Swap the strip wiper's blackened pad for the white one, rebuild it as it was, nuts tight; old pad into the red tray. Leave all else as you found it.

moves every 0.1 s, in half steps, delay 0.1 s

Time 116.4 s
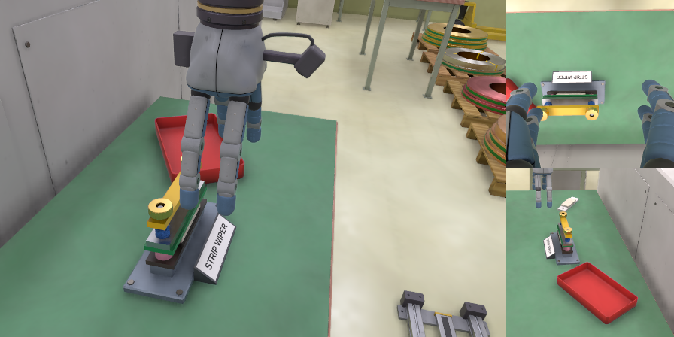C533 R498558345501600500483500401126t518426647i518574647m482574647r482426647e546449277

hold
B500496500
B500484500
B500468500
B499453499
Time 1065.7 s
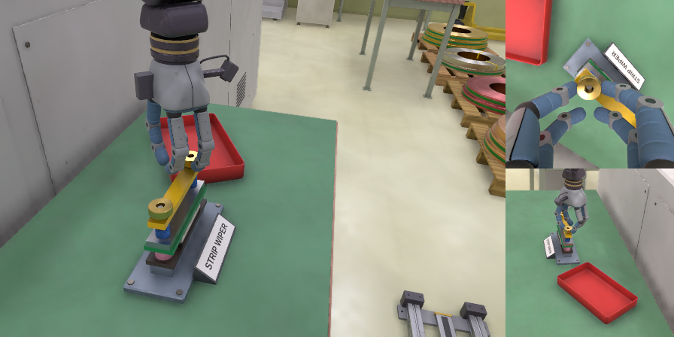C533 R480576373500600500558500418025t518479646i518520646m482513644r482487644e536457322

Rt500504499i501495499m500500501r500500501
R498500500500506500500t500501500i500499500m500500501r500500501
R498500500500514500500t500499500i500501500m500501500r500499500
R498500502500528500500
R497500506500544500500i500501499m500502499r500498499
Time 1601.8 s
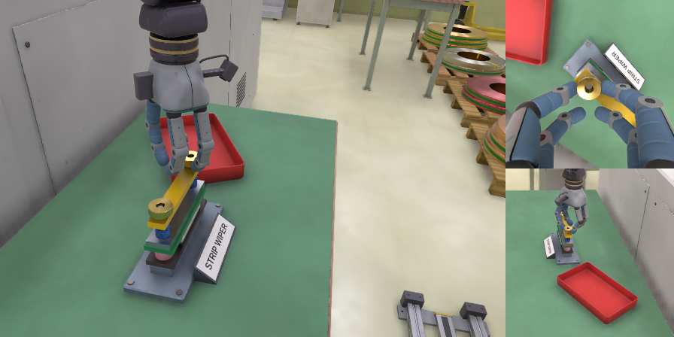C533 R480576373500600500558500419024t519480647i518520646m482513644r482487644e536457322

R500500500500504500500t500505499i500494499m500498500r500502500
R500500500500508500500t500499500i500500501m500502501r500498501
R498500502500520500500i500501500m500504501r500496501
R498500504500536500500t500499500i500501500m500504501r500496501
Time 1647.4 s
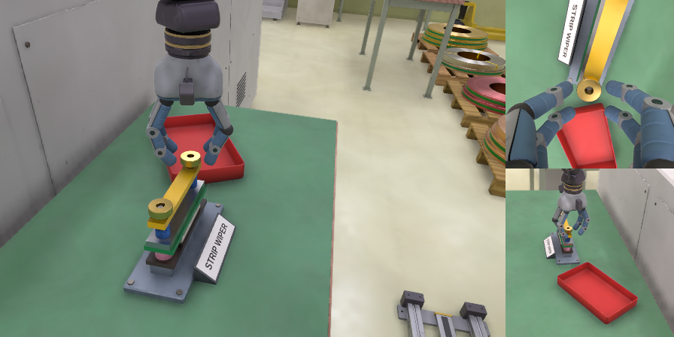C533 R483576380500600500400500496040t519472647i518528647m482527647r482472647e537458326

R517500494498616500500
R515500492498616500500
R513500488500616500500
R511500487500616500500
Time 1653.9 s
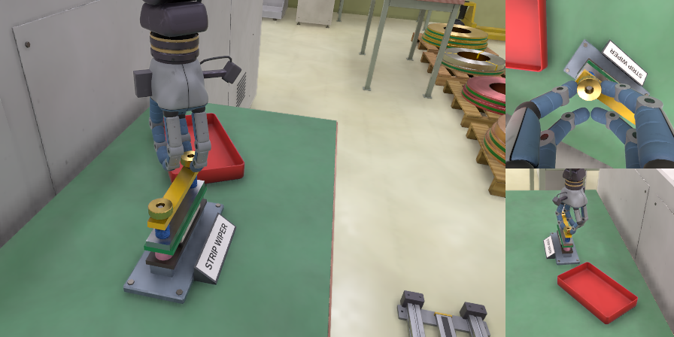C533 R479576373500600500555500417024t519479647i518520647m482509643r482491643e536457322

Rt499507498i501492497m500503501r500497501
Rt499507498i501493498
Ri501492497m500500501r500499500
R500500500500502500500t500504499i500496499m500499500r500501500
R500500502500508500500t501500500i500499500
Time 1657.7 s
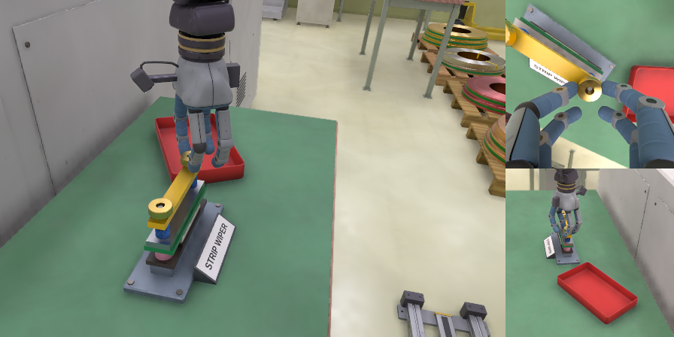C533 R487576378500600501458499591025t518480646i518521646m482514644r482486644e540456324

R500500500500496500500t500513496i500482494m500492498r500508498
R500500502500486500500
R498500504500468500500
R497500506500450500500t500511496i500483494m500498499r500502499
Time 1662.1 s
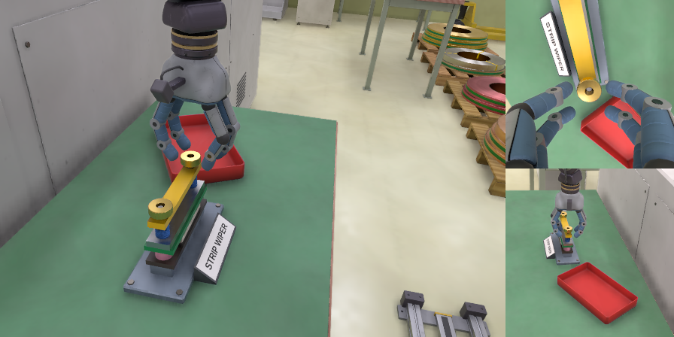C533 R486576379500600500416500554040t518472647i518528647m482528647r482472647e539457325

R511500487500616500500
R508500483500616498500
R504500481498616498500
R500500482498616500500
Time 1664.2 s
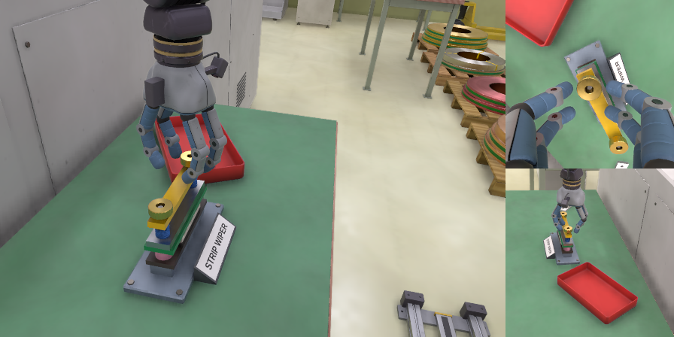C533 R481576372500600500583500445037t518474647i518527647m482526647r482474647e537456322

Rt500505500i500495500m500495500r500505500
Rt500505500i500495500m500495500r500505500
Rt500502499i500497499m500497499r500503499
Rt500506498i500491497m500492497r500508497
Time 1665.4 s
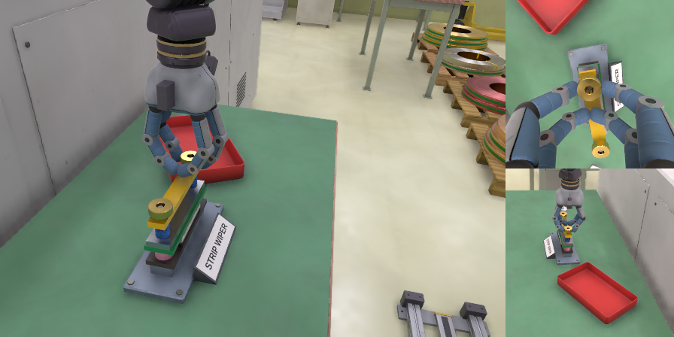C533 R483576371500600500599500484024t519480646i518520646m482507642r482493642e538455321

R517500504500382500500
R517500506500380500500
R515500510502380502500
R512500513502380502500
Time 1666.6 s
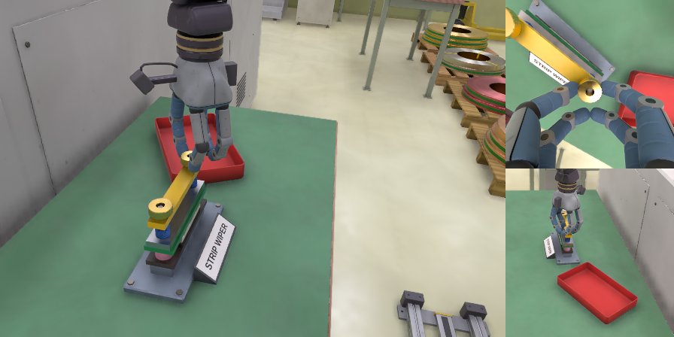C533 R487576378500600501440500580024t519480646i518521647m482508643r482492643e539456324

R483500508500380500500i501489497
R483500506502380502500t499507498i501489497m500501500r500501500
R482500500502380502500i501488496m500499500
R482498500502382502500t500510497i501487496m500497499r500504499
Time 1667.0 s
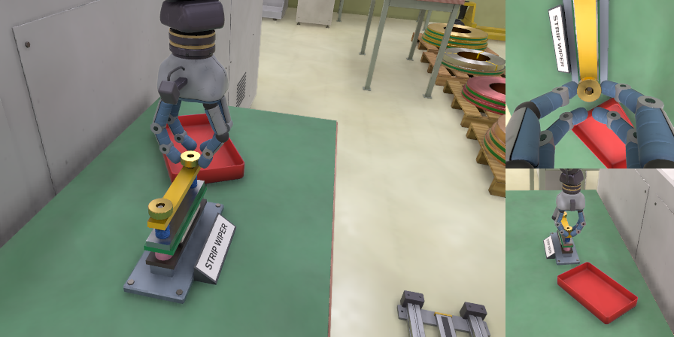C533 R483576380500600500400500500024t519480647i518520647m482510643r482490643e537458325

R483500496502382500500t500511496i501486495m500496498r500504498
R485500490500382500500t500510496i501486495m500497499r500502499
R485500490502380500500t499509497i501488496m500501500r500499500
R490500485502380500500t499508497i501489496r500498501
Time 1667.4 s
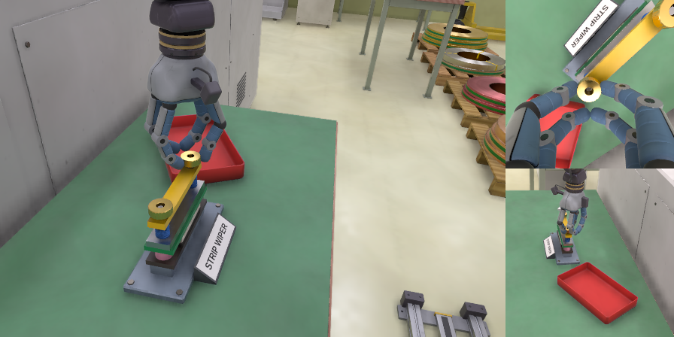C533 R480576379500600500425500434024t519480647i518520647m482508642r482493642e536458325

R492498483502380502500i501489496
R496500482500382500500i502490497m500502501r500498501
R500500482500382500500t499509497i502488496m500499500r500501500
R500500484500394500500t499512496i502485495m500496499r500504499
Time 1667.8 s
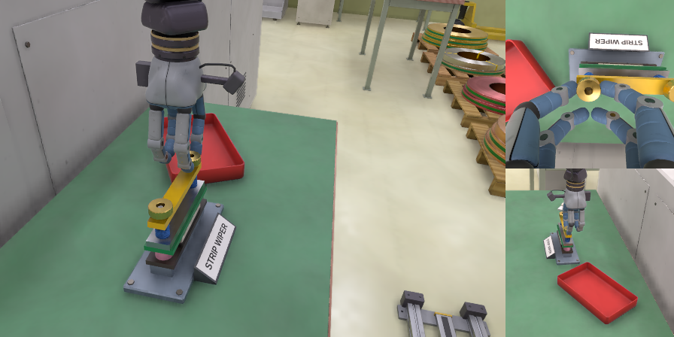C533 R479576376500600500508500400024t519479646i518520646m482509643r482491643e535458323

R505498487500414500500i502484494m500495498r500505498
R503500492500444500500i502484494
R502500496500474500500t499511496i502485494m500498499r500501499
Rt499510497i502487496m500501500r500499500
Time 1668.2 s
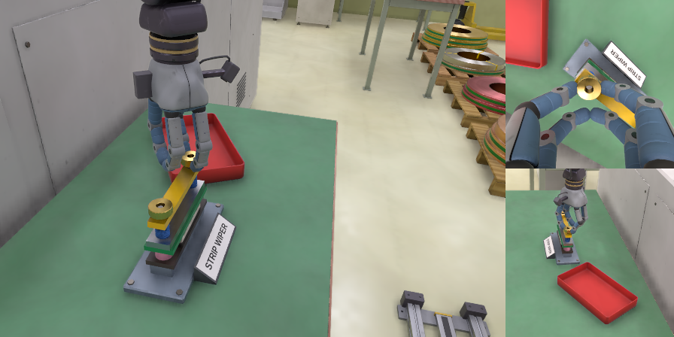C533 R480576373500600500557500418024t519480646i518520646m482507642r482493642e536457322

Rt499509497i502488496
Ri502488496
R500500500500502500500t500505499i501494498
R500500500500508500500t501500500i500499500m500499500
R498500502500520500500t500499500i500501500m500499500
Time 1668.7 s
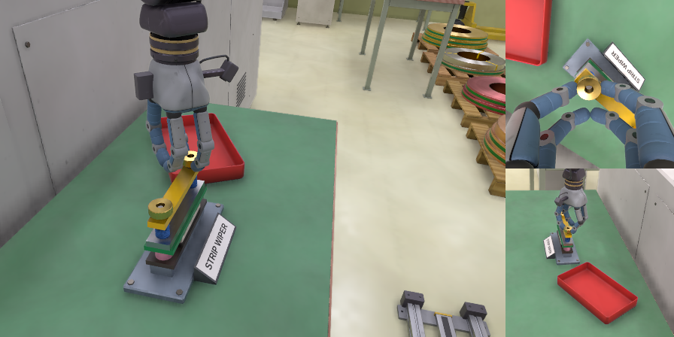C533 R480576373500600500557500418024t518479647i518520646m482508642r482492642e536457322

R496500504500534500500m500501500r500499500
R497500508500558500500t500500499i500501500r500498500
R497500512500586500500t500499500i500501500m500502500
R500500516500606500500t500495500i500505500m500506501r500494501
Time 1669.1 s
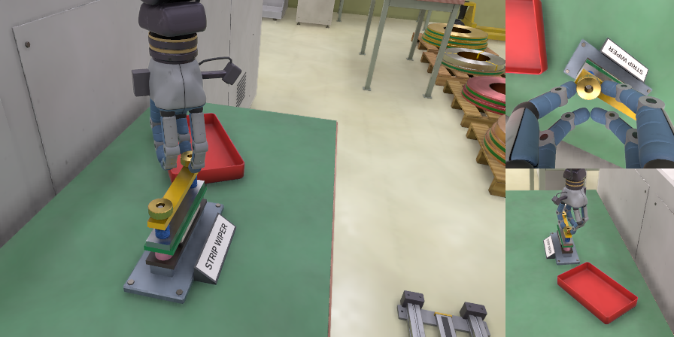C533 R479576374500600500529500404029t519477647i518522647m482508642r482491642e535457323

R500500518498612500500t500492500i500507500m500515503r500486503
R504500518498612500500t500494500i500505500m500516503r500484503
R508502515498612500500t500498500i500503500m500513503r500487503
R512500513500614500500t500501500m500508502r500492502
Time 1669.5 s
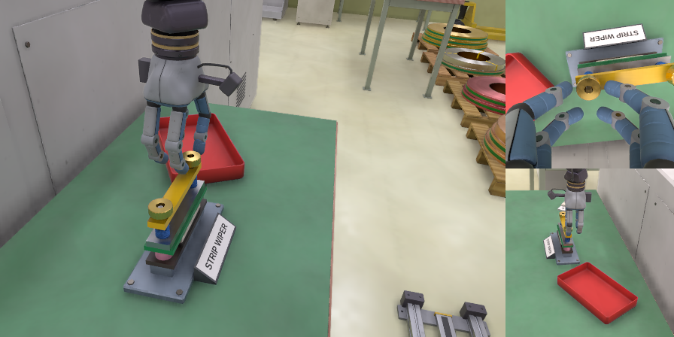C533 R479576378500600500453500412041t519470647i518527647m482522645r482478645e535458325

R511500511500614500500t500502500
R513500509500612498500
R517500506498612498500r500499500
R518500502498614500500m500501500r500499500
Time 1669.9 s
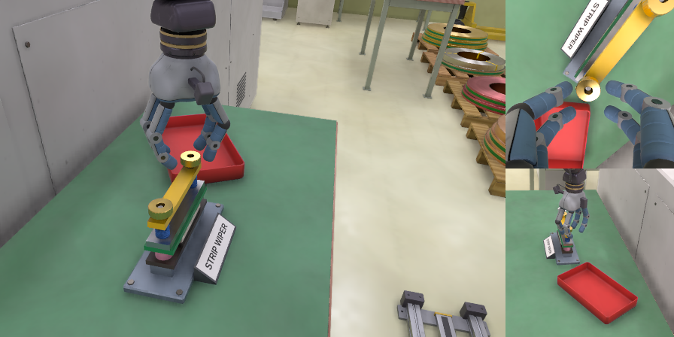C533 R482576380500600500404500471040t519472647i518528647m482527647r482473647e537458326

R518500500500614500500
R516502496500612500500
R515500492500612500500
R513500488498614500500
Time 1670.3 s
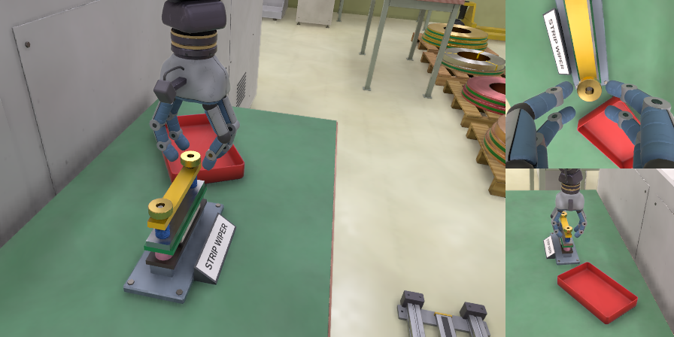C533 R485576380500600500412500548040t519472647i518528647m482528647r482472647e539457325

R511500489498614500500
R507500489498590500500
R503500494500546500500
hold
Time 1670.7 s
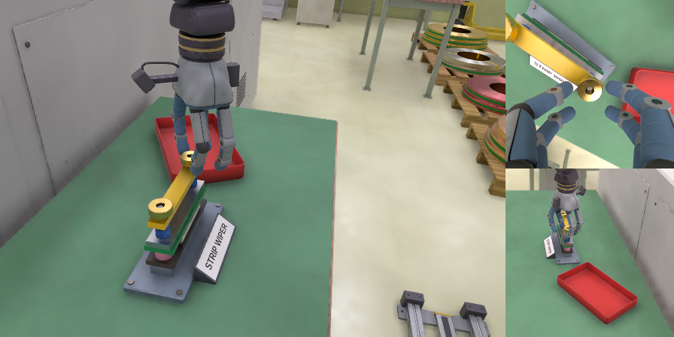C533 R487576377500600500463500593040t519472647i518528647m482528647r482472647e540456324

R500500500
R500500500500500500500
hold
R500500500
Rt500504500i500496500m500496500r500504500
Rt500505500i500495500m500495500r500505500
Rt500505500i500495500m500495500r500505500
Rt500505500i500495500m500495500r500505500
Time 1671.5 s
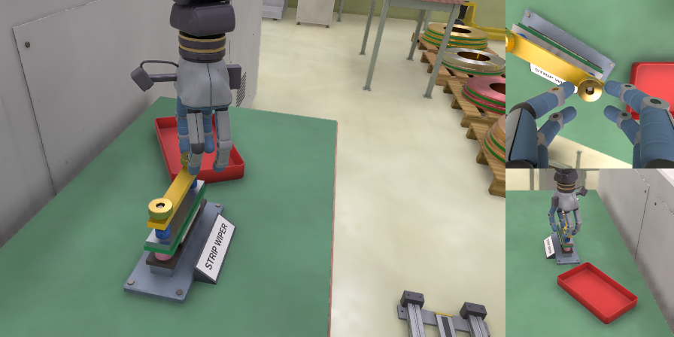C533 R487576377500600500465500594033t519476647i518525647m482525647r482476647e540456324

Rt500505500i500495500m500495500r500505500
Rt500502499i500497499m500497499r500503499
Rt500505498i500491497m500493497r500507497
Rt500508497i500486495m500489496r500511496
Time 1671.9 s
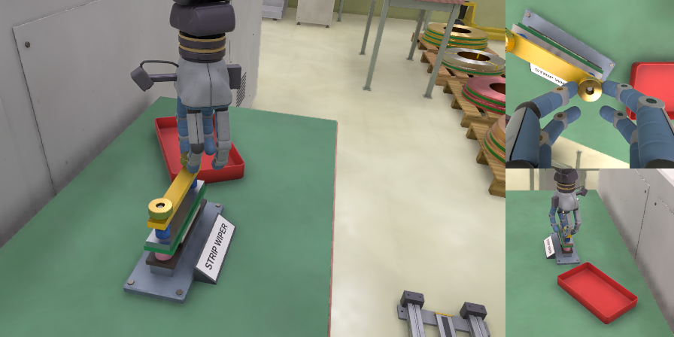C533 R487576377500600500465500594027t519479647i518522647m482520647r482480647e540456324

R500500500500496500500t500510497i500485495m500488496r500512496
R500500502500486500500t500511497i500484495m500490497r500510497
R498498504500468500500i500483494
R497498506500448500500t500511496m500496499r500504499
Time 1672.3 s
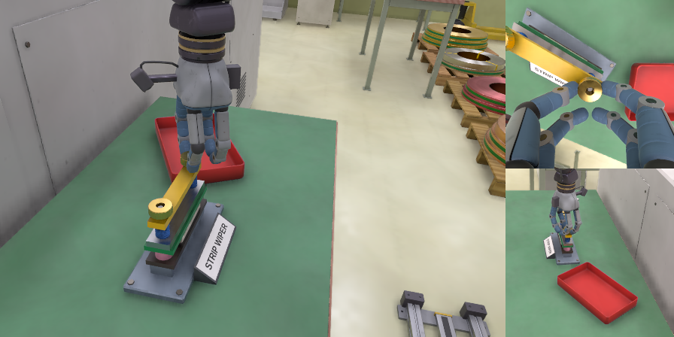C533 R487576377500600500461500592024t519480646i518521646m482509642r482492642e540456324

R493500509500426500500
R489500511502404500500t499510496i500484495m500499500r500501500
R487500510502390500500t499509497i500486496m500501500r500499500
R485498508502384500500i500487496
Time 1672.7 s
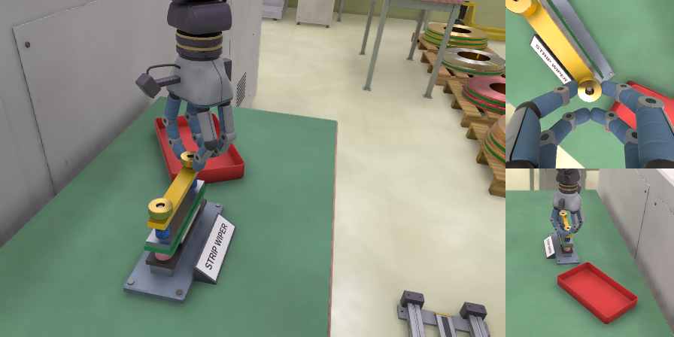C533 R485576379500600500417500555023t519481646i518520646m482507642r482493642e538457325

R485498508500382500500t499508498i500489497m500502501r500498501
R482500502500382500500t499508498m500502501r500498501
R482500500502382502500t499507498
R483500496502382502500i501491497m500502501r500498501
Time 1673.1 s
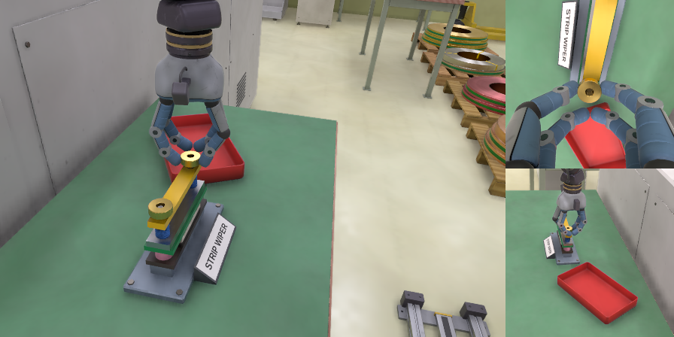C533 R482576380500600500403500477024t519480647i518520647m482509643r482491643e536458326

R485500492502382502500t499505498i501495498m500506502r500494502
R484500488500384500500i501495499m500505502r500495502
R490500483500384500500
R492500483502382500500
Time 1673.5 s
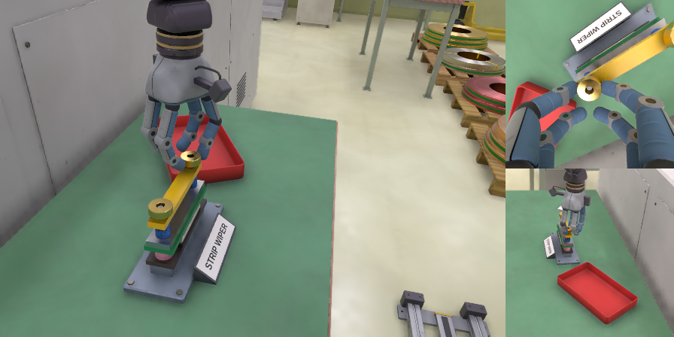C533 R480576378500600500450500414025t519479647i518520647m482514645r482487645e535458325

R498500482502382500500t500509497i501491497m500497498r500503498
R500500482500384500500t500508498i501491497m500498499r500502499
R500500484500396500500t500509497i501490496m500496498r500504498
R503498488500416500500t499507498i501492498m500499500r500501500
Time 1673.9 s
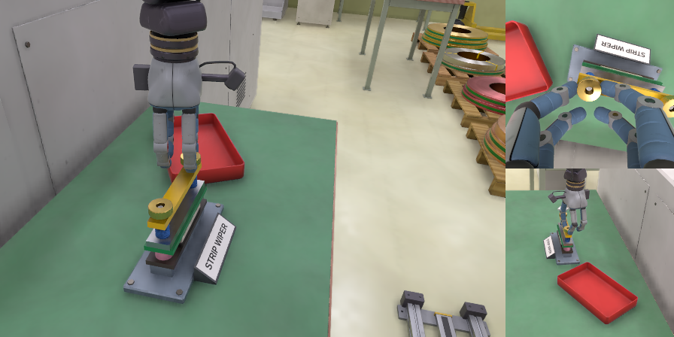C533 R479576375500600500528500404025t519479647i518520647m482512644r482488644e535457323

R503498492500444500500i501492497
R504500496500474500500i501492498m500501501r500498501
Ri501492498
Ri501492498r500499500
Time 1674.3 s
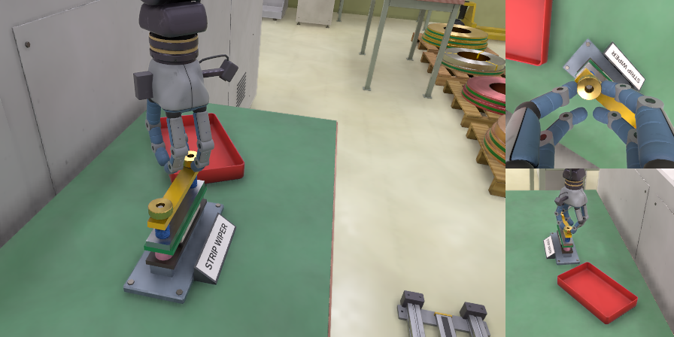C533 R480576373500600500558500419025t518479647i518520646m482512644r482488644e536457322

Rt500508497i501491497m500499499r500501499
R500500500500504500500t500504499i501495499m500499500r500501500
R500500500500508500500t500500501i500501500m500499500
R498500502500520500500t500499500m500501500r500499500
R496500504500534500500i500501500m500502500r500498500
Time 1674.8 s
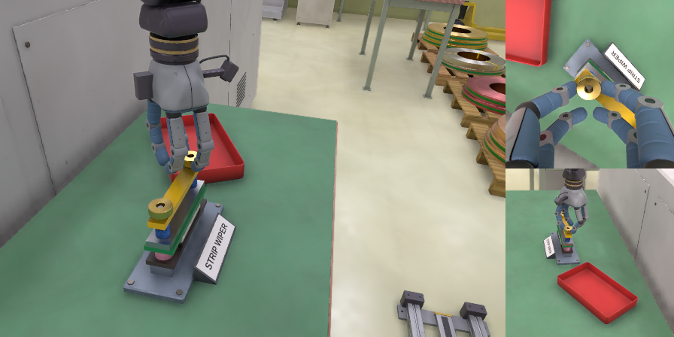C533 R480576373500600500555500416027t519478648i518521647m482511644r482488644e536457322

R497500508498560500500t500499499i500501500m500503500
R498500514498588500500i500501500r500497501
R500500516500608500500t500496500i500505500m500506501r500494501
R500500518500614500500t500493500i500507500m500512502r500488502
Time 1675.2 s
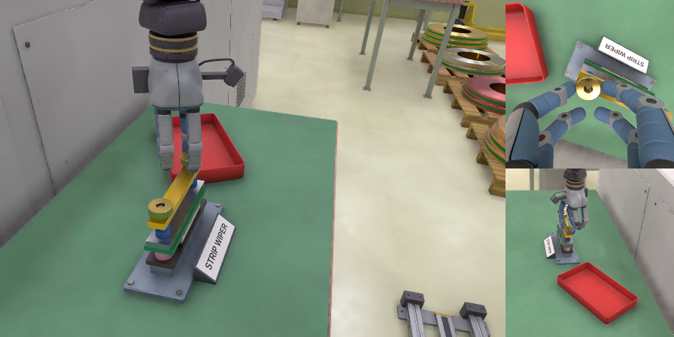C533 R479576375500600500510500400029t519477647i518522647m482514644r482486644e535458324

R504500518500616500500t500495500i500505500m500512502r500488502
R508502517498616500500t500498500
R512500513498616500500m500505501r500495501
R513500511498616500500
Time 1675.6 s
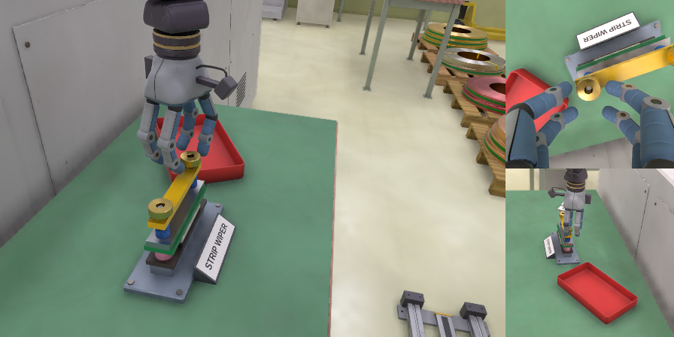C533 R480576379500600500434500425040t519471647i518528647m482526646r482474646e536458325

R515500508500616500500m500502500r500498500
R517500506500616498500
R518500502498616498500
R518500498498616500500
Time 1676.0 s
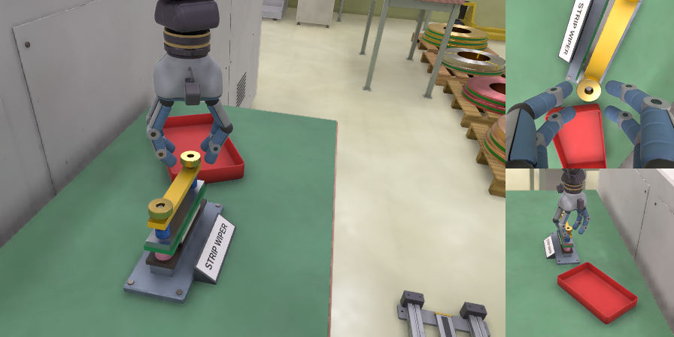C533 R483576380500600500400500496040t519472647i518528647m482528646r482472647e537458326

R515500494500616500500
R515500490500616500500
R513502488500616500500
R511500487498616500500
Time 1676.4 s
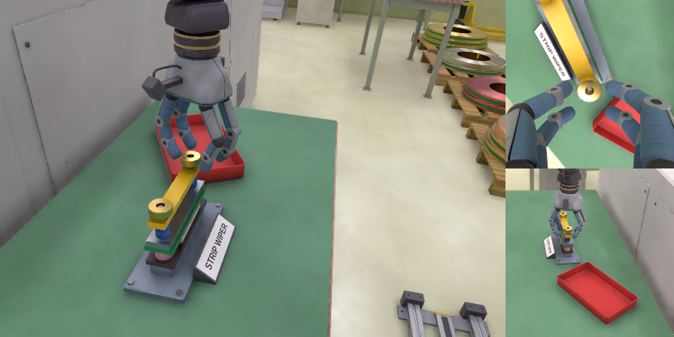C533 R486576379500600500428500570040t519472647i518528647m482528646r482472646e539456324

R506502483498616500500
R504500483498616500500
R500500482500616498500
R498500482498616498500
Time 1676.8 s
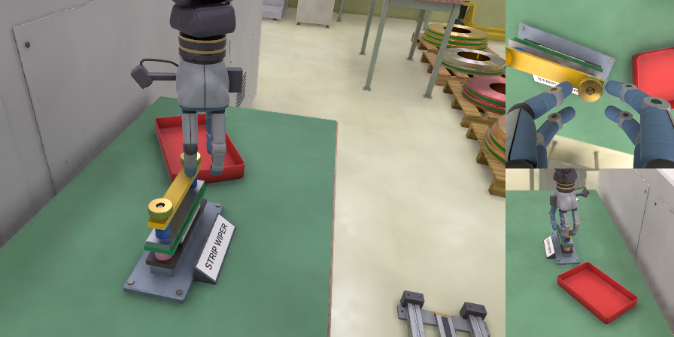C533 R488576376500600500501500600040t519472647i518528647m482528646r482472646e540455322

R494500483498616500500
R490500487500616500500
R486500487500616500500
R485500490500616500500
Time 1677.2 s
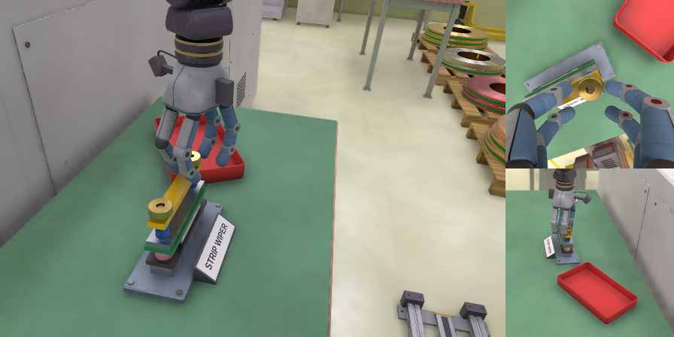C533 R486576372500600500574500568040t519472647i518528647m482528646r482472646e540455321

R485500494498616500500
R484500498498616500500
R482500500498616500500
R482500502500616500500
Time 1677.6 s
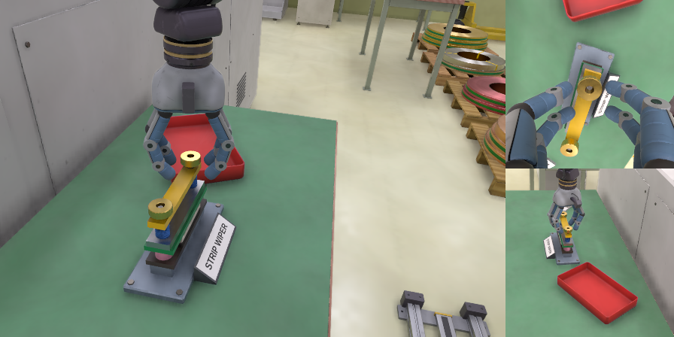C533 R483576371500600500600500493040t519472647i518528647m482528646r482472646e538455321

R486500504500592498500
R494500503500548500500
R498500502
hold
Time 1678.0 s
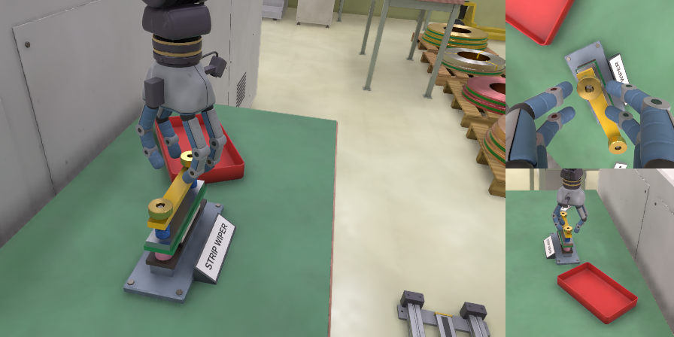C533 R481576372500600500583500445040t519472647i518528647m482528646r482472646e537456321

hold
Rt500504500i500496500m500497500r500503500
Rt500506500i500494500m500493500r500507500
Rm500494500r500505500
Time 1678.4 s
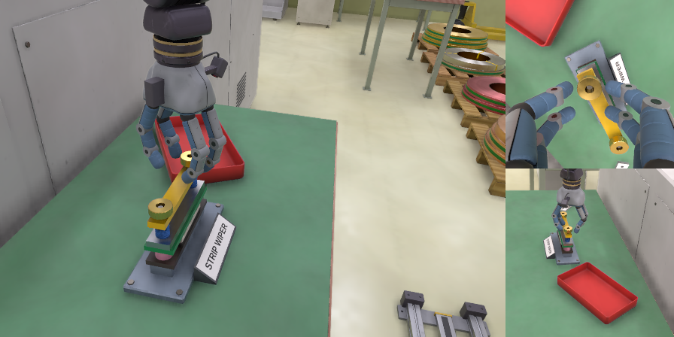C533 R481576372500600500583501445034t519475647i518525647m482526646r482474646e537456321

Rt500506500i500494500r500505500
Rt500505500i500495500m500496500r500505500
Rt500503499i500496499m500497499r500503499
Rt500506497i500490496m500491497r500508497
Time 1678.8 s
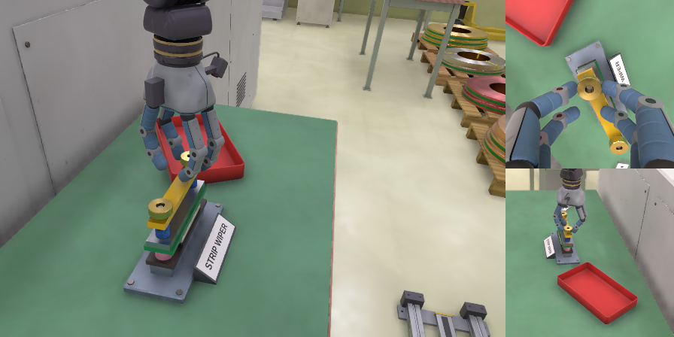C533 R481576372500600500583501445027t519479647i518522647m482520646r482480646e537456321

Rt500510496i500484494m500486495r500513495
R500500500500496500500t500511495i500483493m500487495r500513495
R502500498500486500500t500512496i500482494m500490497r500510497
R504500498500470500500t500512496
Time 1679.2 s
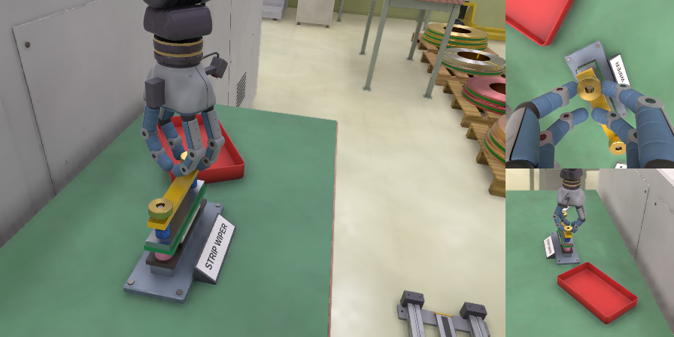C533 R481576372500600500586500448024t519480646i518520646m482507641r482493641e537456321

R508498497500450500500
R512500497500426500500
R514500498500402500500
R516500500502388500500
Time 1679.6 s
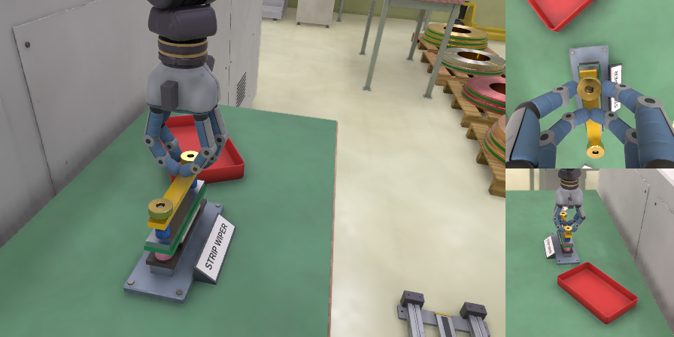C533 R483576371500600500599500484024t519480646i518520647m482507642r482493642e538456321

R517500504502382500500i500483494m500499500r500501500
R517498506502380500500t499510497i500484494m500500501
R514498513500380500500t499509497i500485495m500501500r500499500
R512500515500380500500m500501500r500499500
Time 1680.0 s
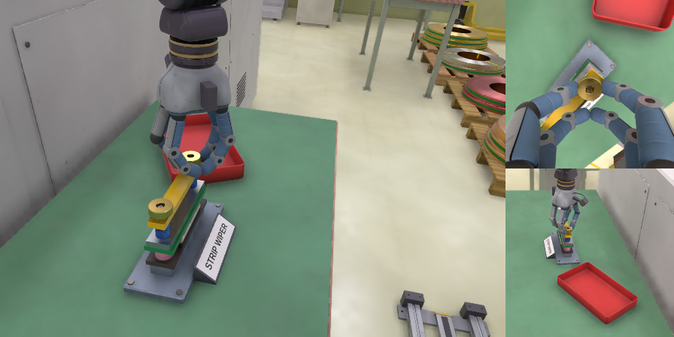C533 R486576373500600500572500569024t519480646i518521647m482507643r482493642e540455321

R508500515500380502500t499507498i501487496m500502501r500498501
R508500513500380500500i501488496m500503501r500497501
R502500518502382500500i501488496
R498500518502382500500i501488496
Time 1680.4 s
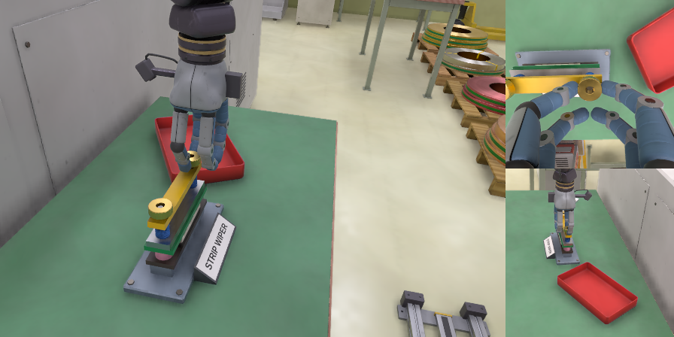C533 R487576376500600500498500600024t519480647i518520647m482510643r482490643e540455323

R498500516500380500500
R492500515500380500500t500508497i501487496m500499500r500501500
R489500513502380500500t500509497i501486495
R487500510502382500500i501486495m500498499r500502499
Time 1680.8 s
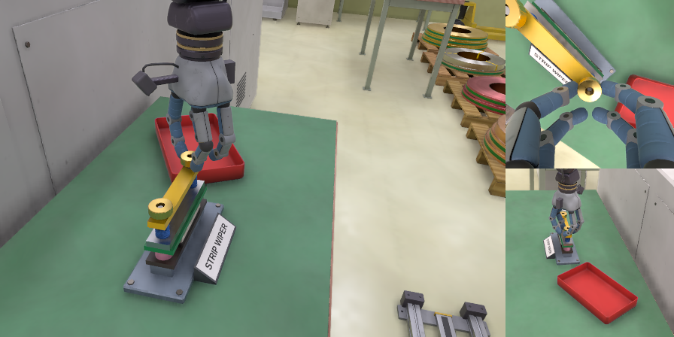C533 R486576379500600500425500566024t519480647i518520647m482510643r482490643e539457325

R483500508500382500500i501486495
R485500508500380500500t499508497i501487496m500500499
R482500502500380502500t499507498i501490497m500502501r500498501
R482498498502380502500t499508497i501488496m500501501r500499501
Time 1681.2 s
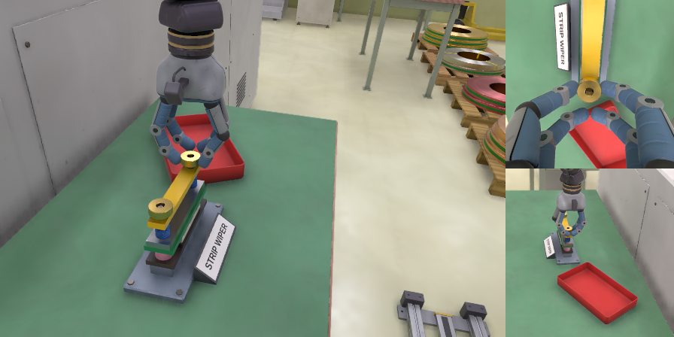C533 R483576380500600500400500500024t520480647i518520646m482509642r482491642e537458326

R481500496502382502500t499510497i501487496m500499500r500501500
R485500490502382500500t499509497i501488496m500499500r500501500
R485500490502382500500i501488496
R490500485502380500500t499508498i501490497m500502501r500498501
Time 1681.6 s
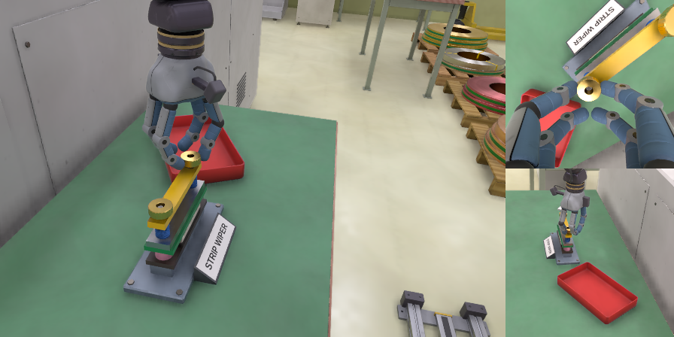C533 R480576378500600500440500420024t519479647i518520646m482509643r482491643e535458325

R492498485500380502500t499508497i502489496m500501500r500499500
R496500482500380500500t499507498i502491498m500503501r500497501
R500500482500382500500i502491497
R500500482502394500500t499508497i502490497m500501500r500499500
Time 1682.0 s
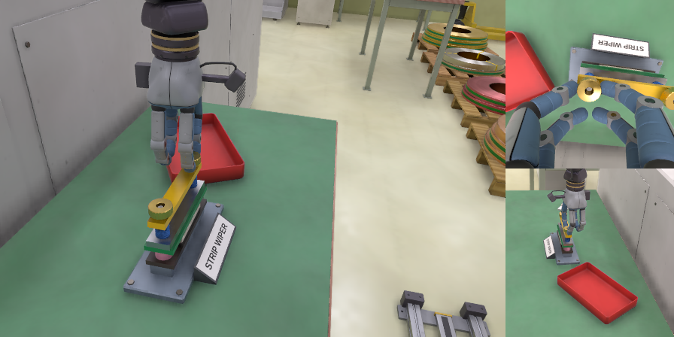C533 R479576376500600500509500400025t519479647i518520647m482511644r482489644e535458324

R505500487502416500500t499509497i502489496m500499499r500501499
R503500492500444500500i502488496m500498499r500502499
Rt500511496i502485495m500496498r500504498
R500500498500492500500t500513495i502484494m500494498r500506498
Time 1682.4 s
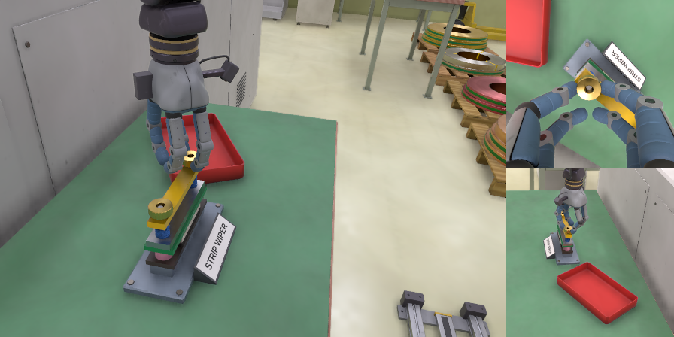C533 R480576373500600500557500418024t519480647i518520646m482510643r482490643e536457322

Ri502484494
Ri502484494m500497499r500502499
R500498500500504500500t500506498i501492498m500499500
R500498502500510500500t500499500i500500501m500501500r500499500
